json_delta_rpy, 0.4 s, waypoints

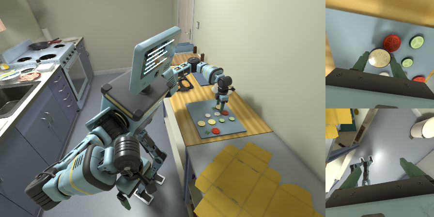R 378 -411 256, 0 0 -100, 0 -100 0, 110. L 449 435 58, 0 -1 -100, 59 -81 1, 60. Base. Camera 613 -579 823, -43 65 -62, 86 52 -6

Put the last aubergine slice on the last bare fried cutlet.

{"right": {"position": {"x": 0.1, "y": -0.1, "z": -0.2}, "rotation": {"roll": -0.1, "pitch": 0.0, "yaw": 0.0}}, "left": {"position": {"x": -127.3, "y": 84.2, "z": 0.0}, "rotation": {"roll": 0.1, "pitch": 0.1, "yaw": 0.0}, "grip": 0.53}}
